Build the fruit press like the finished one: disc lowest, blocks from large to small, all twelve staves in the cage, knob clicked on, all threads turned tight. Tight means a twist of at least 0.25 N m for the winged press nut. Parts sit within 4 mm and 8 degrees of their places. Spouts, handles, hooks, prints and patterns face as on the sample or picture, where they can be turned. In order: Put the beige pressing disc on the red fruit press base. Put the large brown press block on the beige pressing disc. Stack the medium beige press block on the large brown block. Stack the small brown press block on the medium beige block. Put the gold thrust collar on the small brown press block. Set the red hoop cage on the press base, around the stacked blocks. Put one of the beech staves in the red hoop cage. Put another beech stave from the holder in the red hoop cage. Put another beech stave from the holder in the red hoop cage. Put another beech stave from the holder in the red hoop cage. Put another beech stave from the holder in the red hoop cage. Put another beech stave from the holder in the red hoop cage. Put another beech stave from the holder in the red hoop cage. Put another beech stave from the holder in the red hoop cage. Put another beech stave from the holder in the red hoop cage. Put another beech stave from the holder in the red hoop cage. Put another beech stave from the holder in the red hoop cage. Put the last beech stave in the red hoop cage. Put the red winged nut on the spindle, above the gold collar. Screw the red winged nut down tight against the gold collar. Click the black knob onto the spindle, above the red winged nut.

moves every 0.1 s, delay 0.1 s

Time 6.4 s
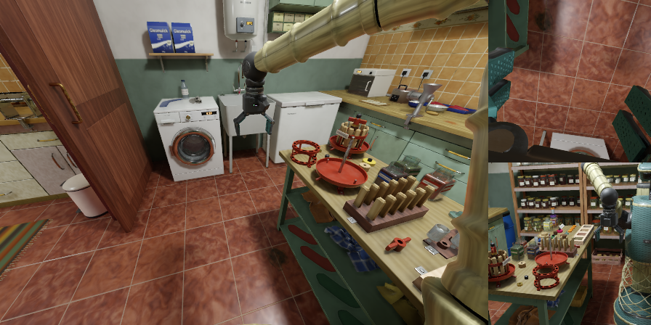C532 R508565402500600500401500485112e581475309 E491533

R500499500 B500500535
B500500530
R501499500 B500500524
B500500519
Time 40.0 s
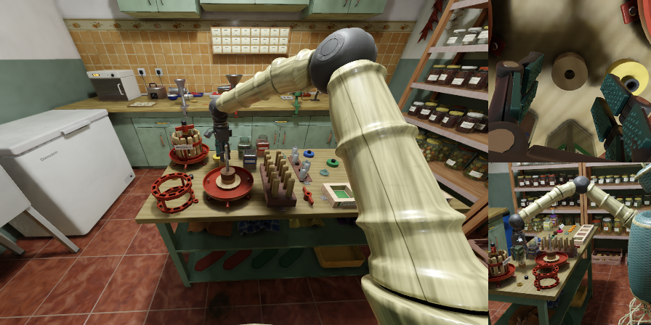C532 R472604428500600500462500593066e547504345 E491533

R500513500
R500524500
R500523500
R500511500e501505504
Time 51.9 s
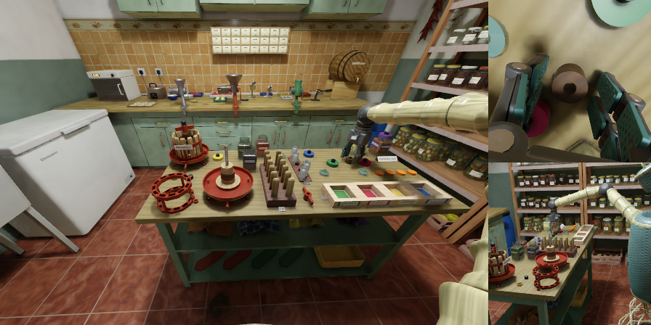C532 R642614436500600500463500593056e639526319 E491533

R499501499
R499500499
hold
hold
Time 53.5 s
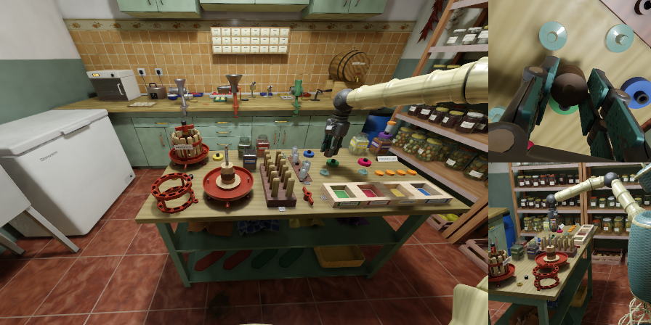C532 R599594421500600501463500593035e633506309 E491533

R451482484e484481496
R451482483e483482497
R452482483e483483497
R452482483e482483497
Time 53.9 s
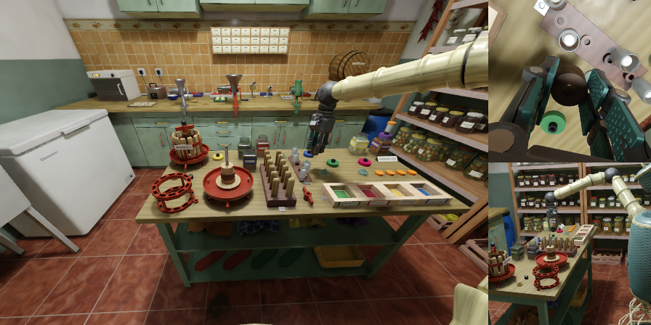C532 R578587413500600500463500593035e626498307 E491533

R451483483e480483498
R451482483e479483498
R452482483e478483498
R452483484e478484498
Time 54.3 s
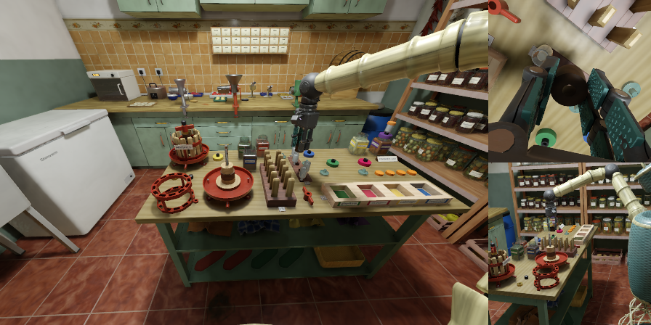C532 R557579406500600500463500593035e617490306 E491533

R452483484e477485499
R452482483e476485498
R452482483e475485498
R452482483e474486498
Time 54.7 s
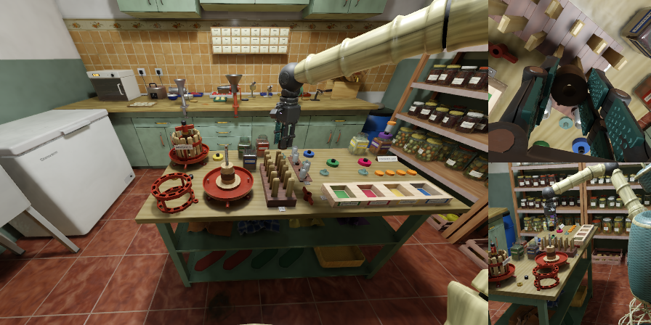C532 R536571399500600500463500593035e606482305 E491533

R452483483e473486498
R452483483500500500500e473487498
R452483483e472488499
R452483483e471489498
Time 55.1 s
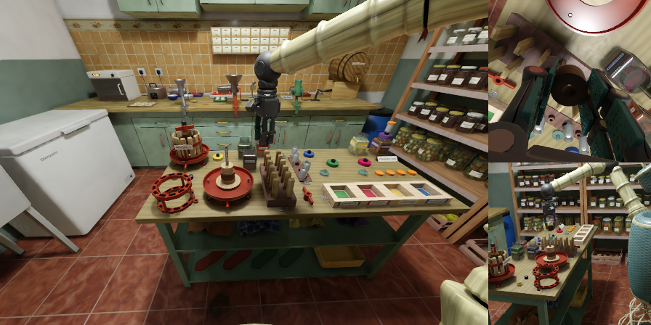C532 R515564391501600501463500593035e594476305 E491533

R452483483e471489498
R452482483e470490498
R453483484e470491497
R457486485e472493498
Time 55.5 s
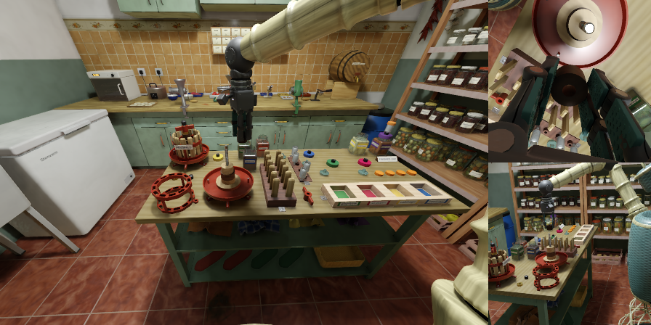C532 R494557384501600500463500593035e580471304 E491533

R468496489
R482506494
R493507498
hold
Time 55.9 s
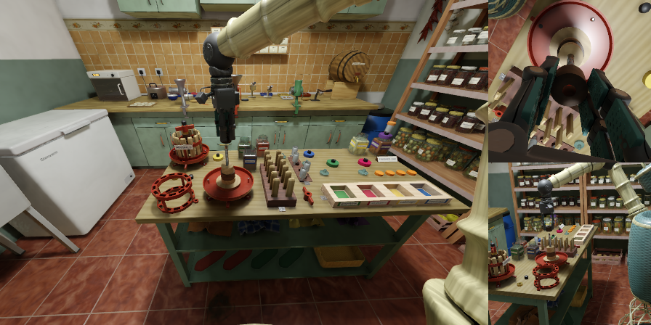C532 R482556380501600500463500593035e570469303 E491533

hold
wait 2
R501501501
hold
hold
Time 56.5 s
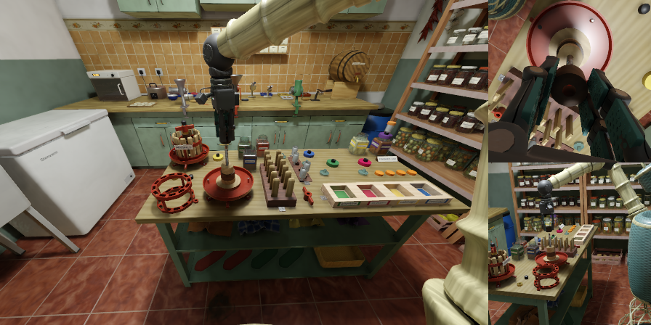C532 R482556380500600500463500593035e570469304 E491533

R501500500
hold
hold
R499505500
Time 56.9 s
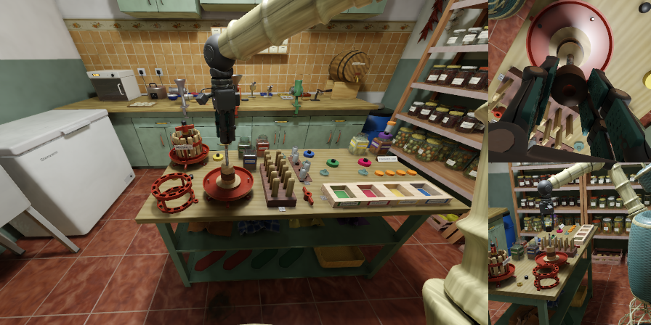C532 R483556380500600500463500593035e570469304 E491533

R499510500
R498512500
R499512499
R499516499500500501500e502504506
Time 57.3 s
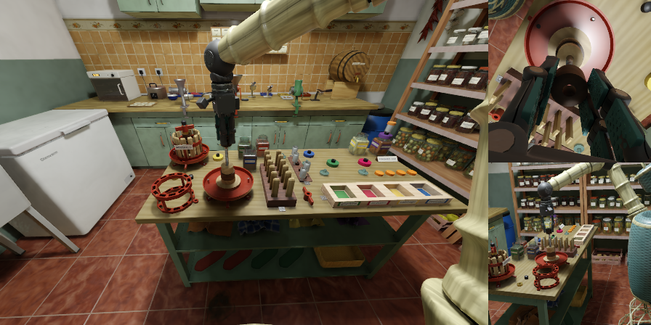C532 R482560381500600500463500593035e570470305 E491533

R500521500e502506509
R500527501e499506510
R500531499e496506510
R500531499e495505509
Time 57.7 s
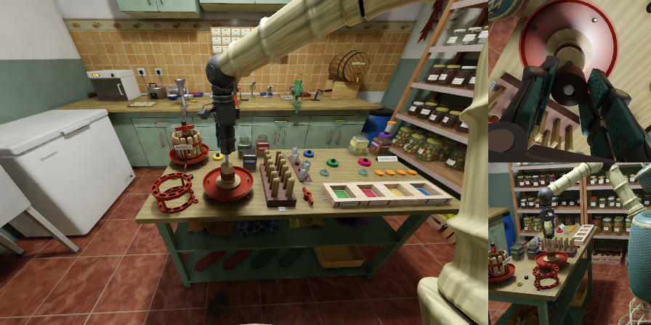C532 R482569380499600500463500593035e570471308 E491533

R500526500e496505509
R500518500e497504507
R500512500e498502504
Re499501502
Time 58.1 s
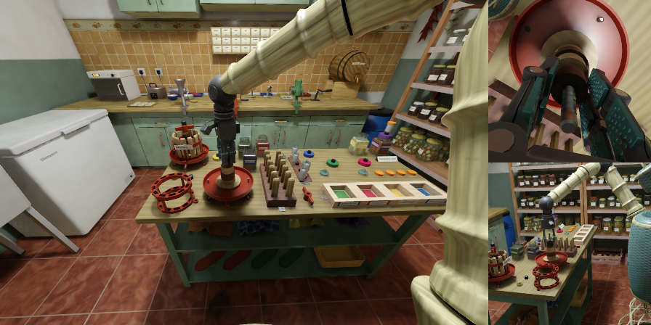C532 R482580380499600500463500593035e568474311 E491533

hold
hold
R500502500500500500517
hold
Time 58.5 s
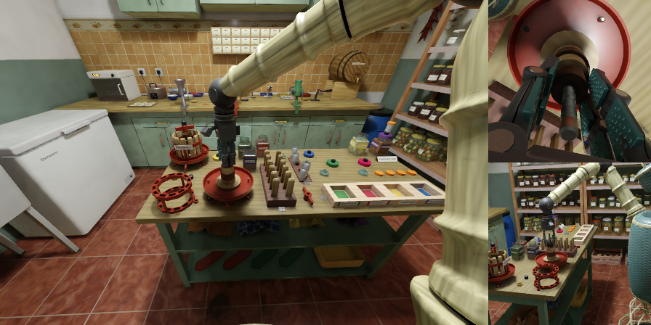C532 R482581381499600500463500593035e568474312 E491533

hold
R499499499
R499494499
R500486500
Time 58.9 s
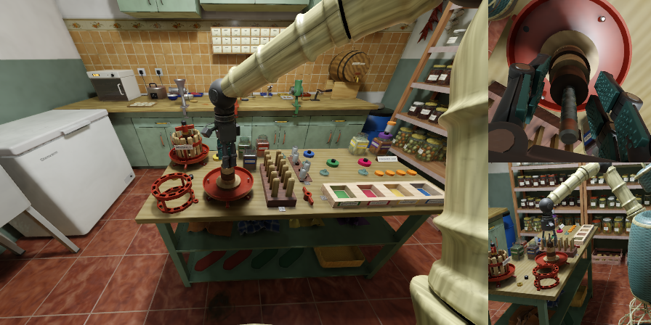C532 R482582380499600500463500593052e568474312 E491533

R500474500500499500500
R499461500500497499500e506494489
R491456502500496499500e501496493
R480460506500496500500e490498498
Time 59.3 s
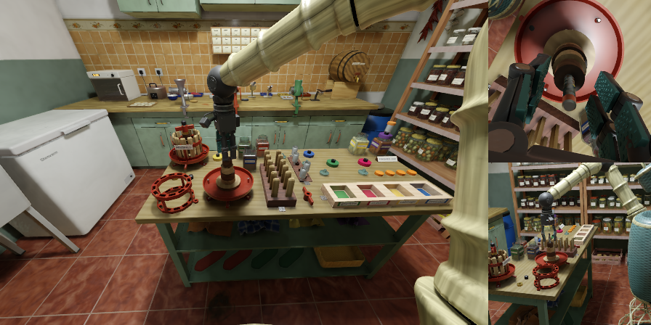C532 R482571381500600500461500592052e569472309 E491533

R468477510500495500500e477502508
R460500513500495500500e467508518
R456518515500495500500e462513524
R456526515500495500500e461517525
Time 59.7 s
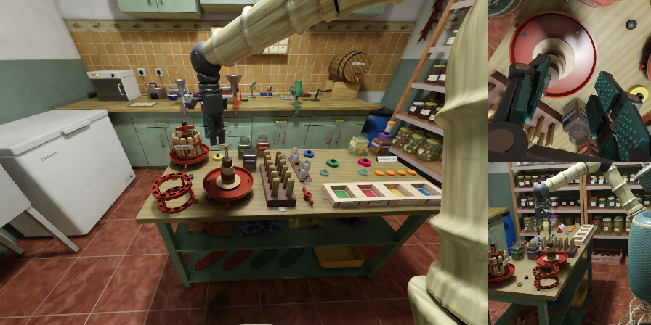C532 R470561384500600500455500589052e561473312 E491533

R456527514500495500497e461518525
R456528514500495500500e461520523
R455528514501495501500e460522522
R455528514501495501500e462524521
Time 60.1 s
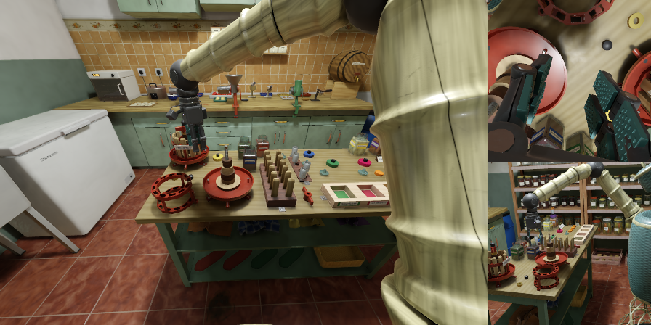C532 R451572391500600499448501585049e543481322 E491533

R456527514501494500500e461525520
R456528514501495500500e461527519
R458530513500495501500
R461533513500495501500
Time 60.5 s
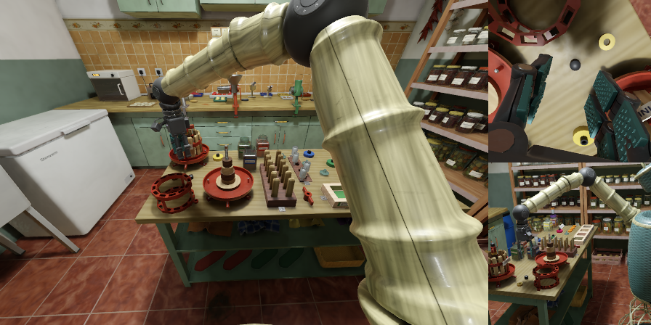C532 R432583397501600500442500581049e526492331 E491533

R467538511501495501500
R475543507501495500500
R486540504501496500500e485524512
R494531503501497501500
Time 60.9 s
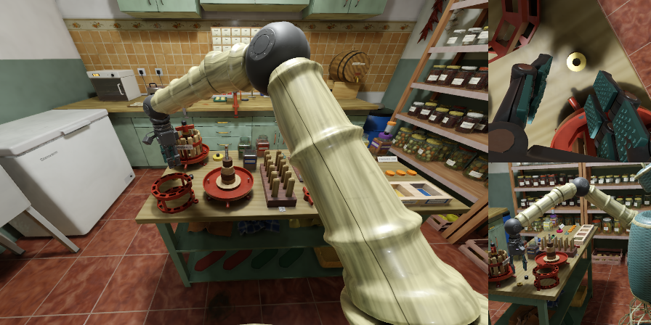C532 R418599402501600500436501577049e512504337 E491533

R499519501500498501500
hold
hold
hold
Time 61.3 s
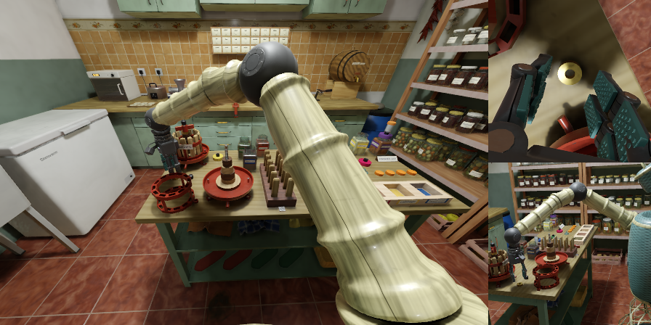C532 R416608402500600500433500574049e511509340 E491533

R500500500
R501507500
R501519500
R500523501
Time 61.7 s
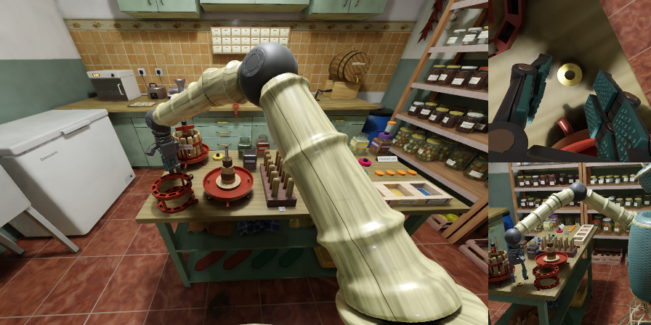C532 R417610402500600500433500575049e511510341 E491533

R499517500
R500508499
R500504499501500500500
R500503500501500500469
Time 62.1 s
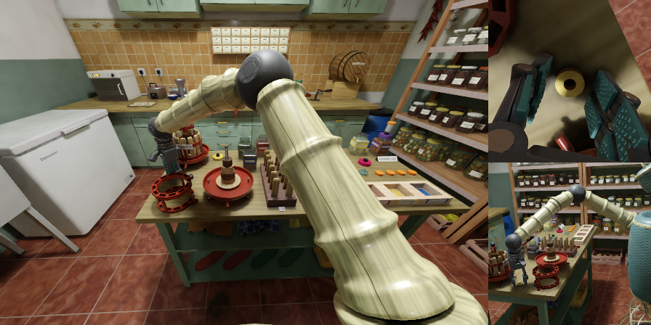C532 R416616403500600500433500575049e509512342 E491533

R499502500
hold
hold
hold
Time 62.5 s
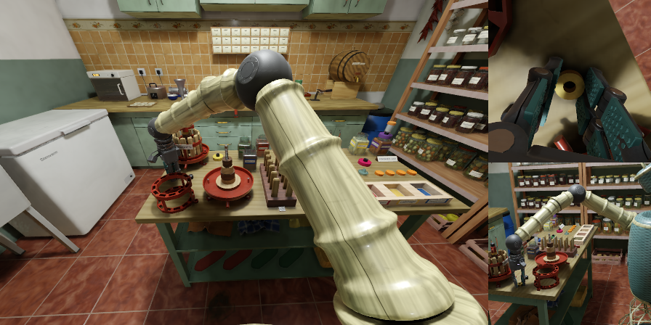C532 R416617402500600501433499574028e509512342 E491533

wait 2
R501491499e505498501
R503480499
R509466497
R515458494
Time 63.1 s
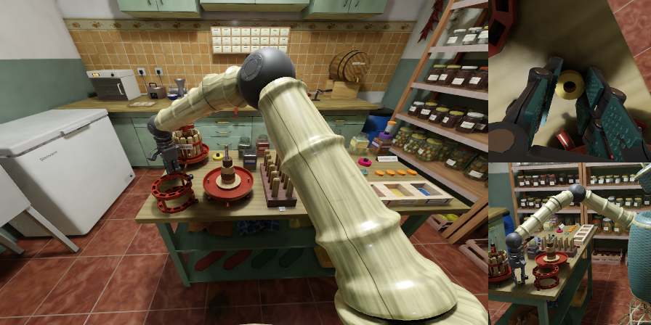C532 R417613402500600501433499575028e511511341 E491533

R526457491e528471489
R534462489
R539465488
R540466486
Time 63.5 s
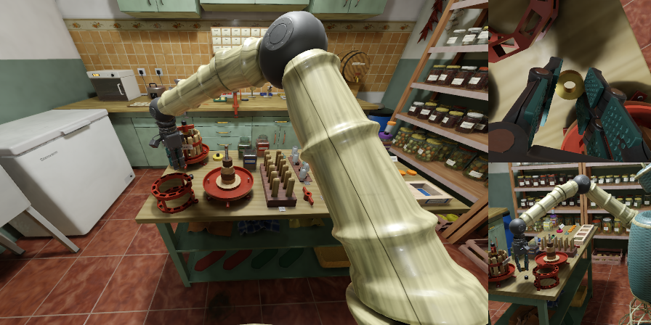C532 R427596399500600501433499574028e522498336 E491533

R540467486e540475485
R540467487e541478486
R541467488
R541467487
